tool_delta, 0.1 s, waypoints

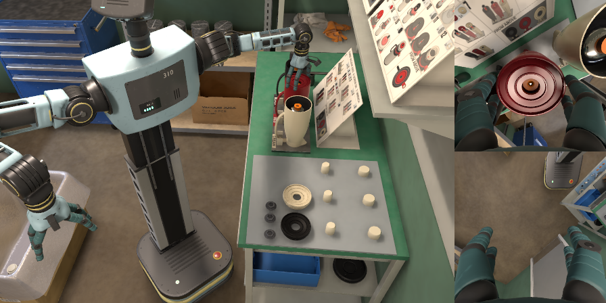R -424 792 494, 0 100 0, 81 0 58, 112, tips 19 -66 131, 19 66 131, -19 66 131, -19 -66 131. L 270 1027 1407, 0 100 0, -59 0 -81, 106, tips 19 61 132, 19 -61 132, -19 -61 132, -19 61 132. Base. Camera 1284, -3 72 69, 100 4 0

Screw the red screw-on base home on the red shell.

R499499500500500500500 L500500476500500500506t500507498i500493498m500492498r500509498 B500500500
